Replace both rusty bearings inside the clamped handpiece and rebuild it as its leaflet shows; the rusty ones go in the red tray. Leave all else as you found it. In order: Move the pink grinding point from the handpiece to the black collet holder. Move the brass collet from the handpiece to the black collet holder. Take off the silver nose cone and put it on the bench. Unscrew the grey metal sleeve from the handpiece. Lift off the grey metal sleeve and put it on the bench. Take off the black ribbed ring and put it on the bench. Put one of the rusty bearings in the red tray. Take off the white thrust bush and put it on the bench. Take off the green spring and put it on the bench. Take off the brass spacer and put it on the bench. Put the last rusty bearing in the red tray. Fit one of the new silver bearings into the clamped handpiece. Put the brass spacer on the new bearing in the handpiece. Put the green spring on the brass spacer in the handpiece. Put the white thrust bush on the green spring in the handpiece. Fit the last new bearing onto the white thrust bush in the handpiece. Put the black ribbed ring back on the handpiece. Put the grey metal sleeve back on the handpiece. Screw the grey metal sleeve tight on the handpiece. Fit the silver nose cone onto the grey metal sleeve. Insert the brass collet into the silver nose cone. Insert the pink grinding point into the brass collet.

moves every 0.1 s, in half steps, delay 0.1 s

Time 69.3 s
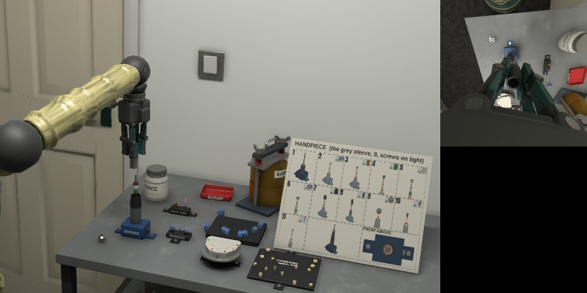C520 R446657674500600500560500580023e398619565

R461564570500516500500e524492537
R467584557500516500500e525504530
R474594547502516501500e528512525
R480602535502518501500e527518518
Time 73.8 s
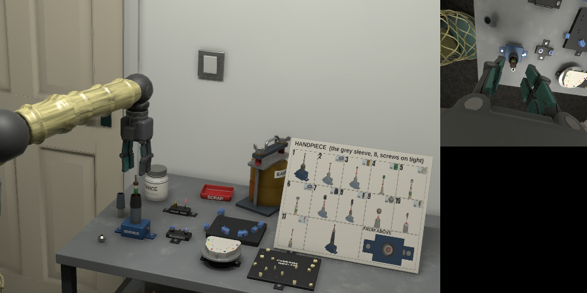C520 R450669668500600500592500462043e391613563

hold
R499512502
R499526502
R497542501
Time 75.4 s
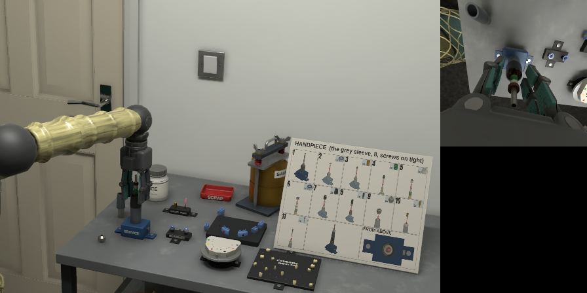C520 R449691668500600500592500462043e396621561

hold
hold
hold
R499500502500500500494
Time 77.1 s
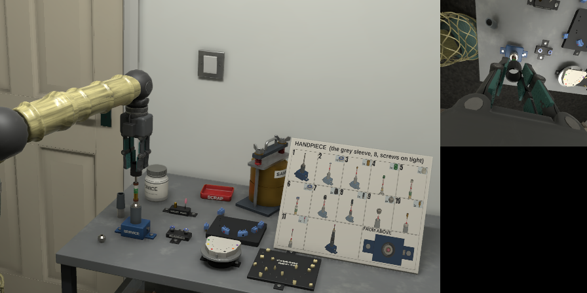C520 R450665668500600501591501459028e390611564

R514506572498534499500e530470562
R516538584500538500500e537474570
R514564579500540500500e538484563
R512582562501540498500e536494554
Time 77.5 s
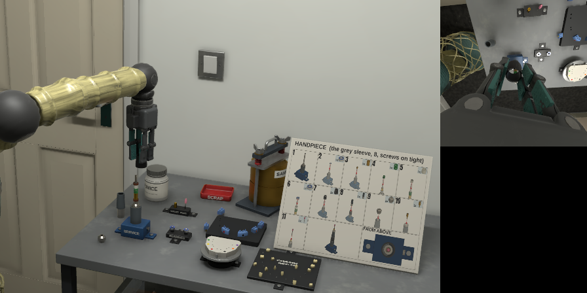C520 R452665681499600499579500438028e395605576

R509594549503538499500e532502543
R505602538503538499500e531508536
R504604529501540498500e529512532
R502602519501540498500e527514527
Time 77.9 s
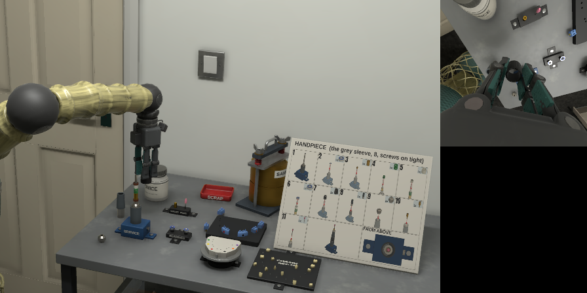C520 R454685692499600500558500418028e403604587

R501598512500538500500e526514524
R500588504500538500500e522512522
R501572503501536498500e516508517
R499552502501522498500
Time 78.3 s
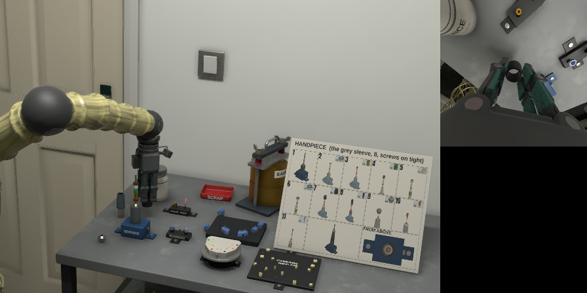C520 R455705695499600499531500405028e409607593

R498536499
R500524500
R500514500
R499506502
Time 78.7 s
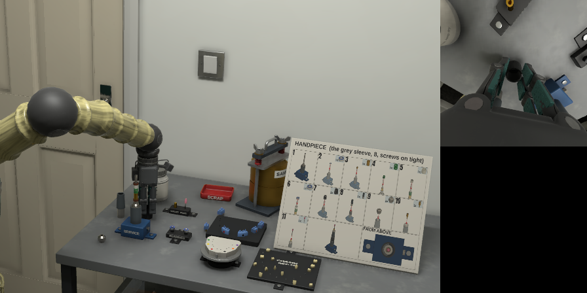C520 R455714695500600500522500402028e411608595

hold
hold
R500500500
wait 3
R499500502500500500514
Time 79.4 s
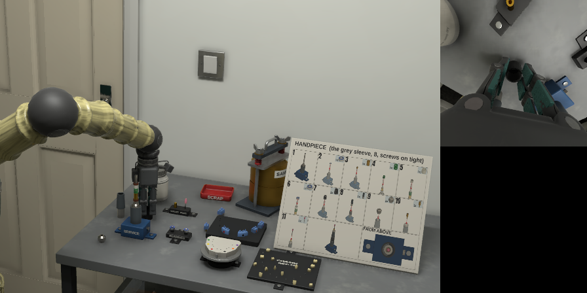C520 R455715695500600500522500402028e411608595

hold
hold
hold
R500498500
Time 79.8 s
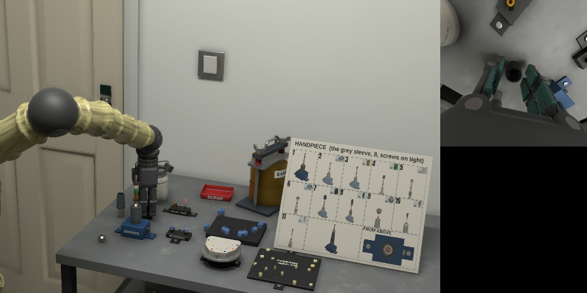C520 R455715696500600500522500402042e411608595

R500488500
R500472500
R498448499500508500500
R500428500500516500500e475472492
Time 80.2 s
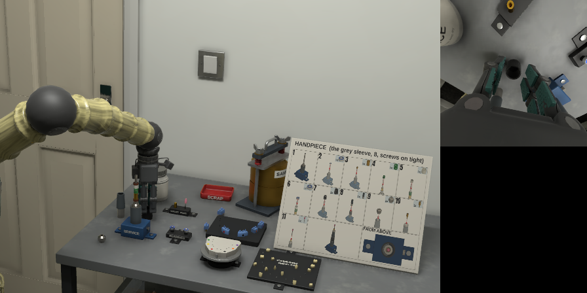C520 R455711695500600500521500402043e410607595

R499408502500520500500e469468491
R500396500500524500484e463462493
R500390496500524500500e458458495
R498390490499524502500e459460493
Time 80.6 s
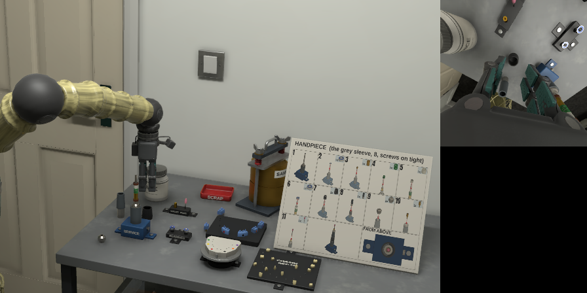C520 R455691695500600500505500400036e403600593

R497394479499524502500e456464485
R498398463500526500500e452470476
R497418438500526500500e450482457
R497440416499524502500e449494441
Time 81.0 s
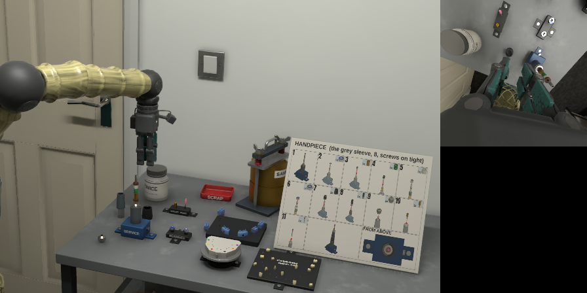C520 R454668689500600501487501401026e393592589

R497468407499524502500e453504437
R497490411498524499500e459510439
R496512431498524499500e470512454
R499526453497524501500e481510471
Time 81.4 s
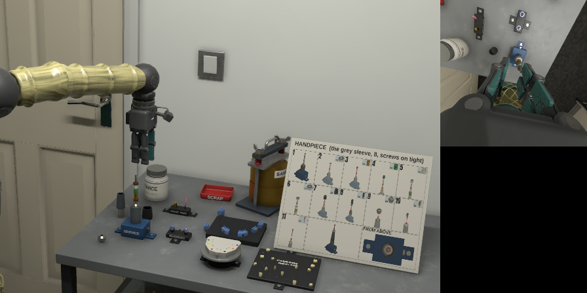C520 R454663670500600501469501405026e383593576

R500532478497518501500e494506486
R499528493500512500500
R498516499500506500500
hold
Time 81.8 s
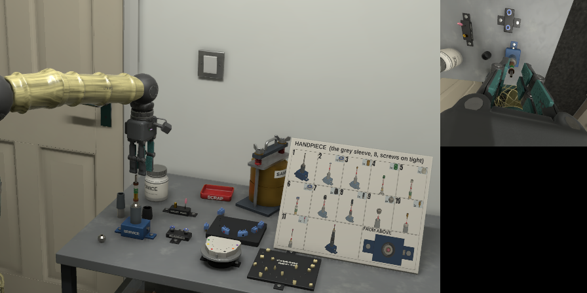C520 R454669665500600501458500409026e381594571

hold
R500514504
R498526504
R499536502
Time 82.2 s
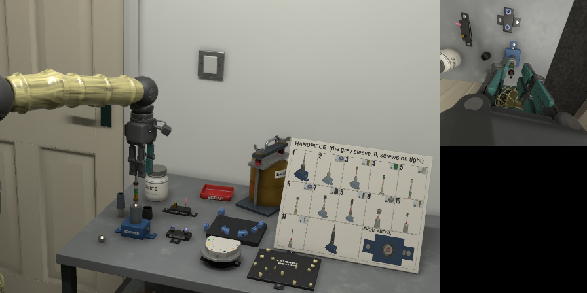C520 R454671666500600500458500409027e381595571

R499538502
R499532502e510510498
R500522500e508510497
R500510500e505506498
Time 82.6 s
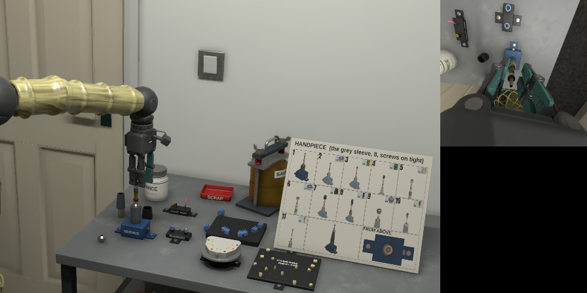C520 R454678666500600500458500409026e383596572

hold
hold
R499500502500500500473
hold
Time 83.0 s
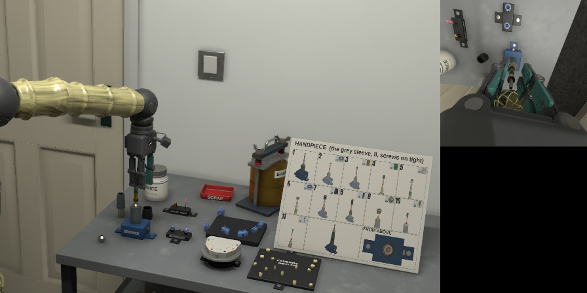C520 R454679666500600500458500409026e384597571

hold
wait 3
R500494500
R500490500
R499486502
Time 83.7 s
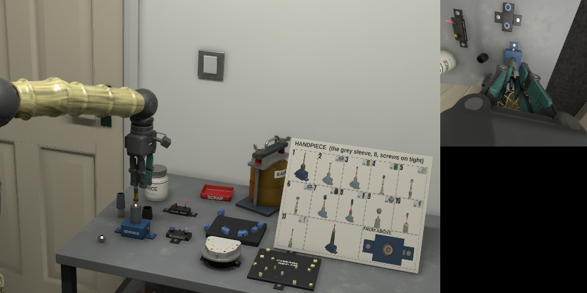C520 R454679666500600500458500409014e384597571

R499482502
hold
R499482502
hold
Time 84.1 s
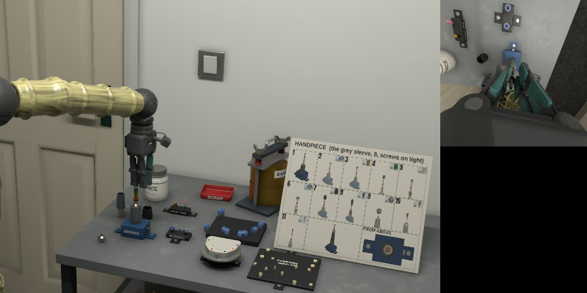C520 R454679666500600500458500409014e383596572

hold
R499482502
R499480502
hold
hold
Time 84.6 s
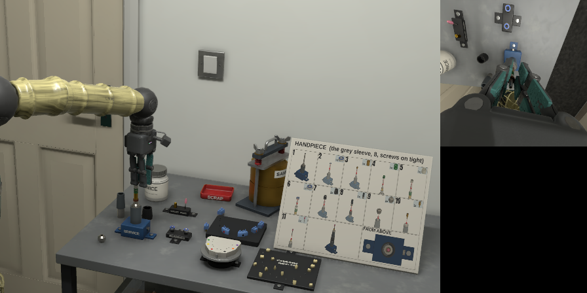C520 R454678666500600500458500409014e383596572

hold
R499470502
R499454502
R499442502e488492501
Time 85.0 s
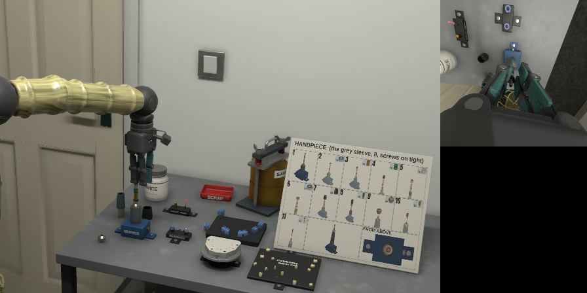C520 R454676666500600500458500409014e383596572

R498446504e492492503
R506462510499498502500e501492512
R516478521499494502500
R530488544500494500500
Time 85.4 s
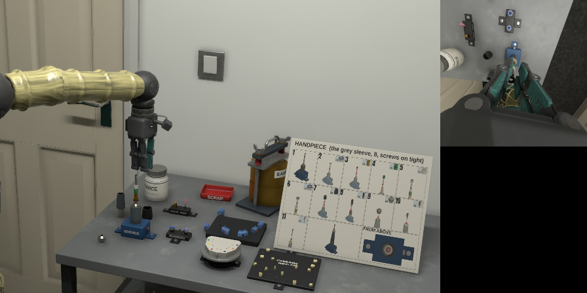C520 R455666667499600500459500409014e381593573

R542492563500494500500
R553496578498494499500e552490575
R558502585499492497500e558498580
R560506586501492498500e556502584
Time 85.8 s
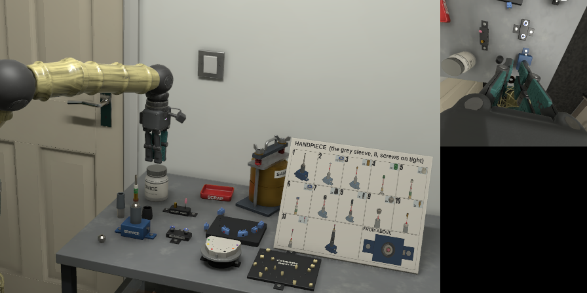C520 R464664681499600499464499407014e389591586

R560508586503494499500e556506586
R559512588501494498500e554512585
R560516586501494498500
R560522586501494498500
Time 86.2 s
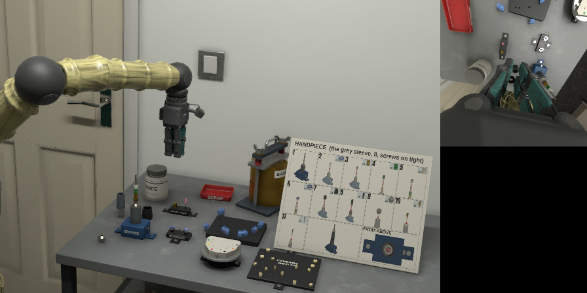C520 R477666699499600499468499405014e401592604

R558524585501492498500
R556530584501492498500e549534585
R557534582501494498500e550540583
R557542578501494498500e546544583
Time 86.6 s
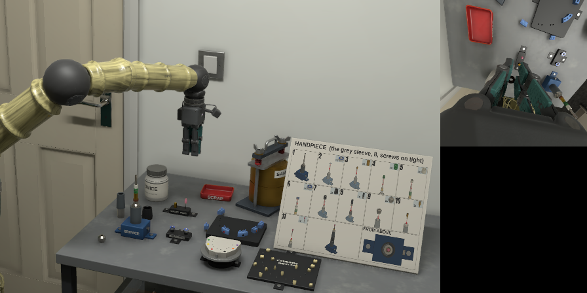C520 R489672718499600500473499404014e412598624

R556548577501494498500e541546583
R551556572501494498500e539552580
R548562569501494498500e537554574
R544574560501492498500e534558566
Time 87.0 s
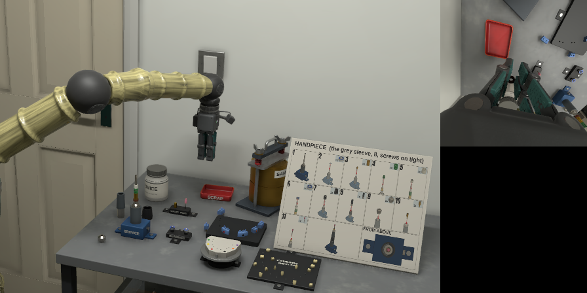C520 R501683734499600500478499403014e422608642

R537582552501492498500e530558557
R526584538499494497500e526554542
R519580525499494497500
R512570513501494498500
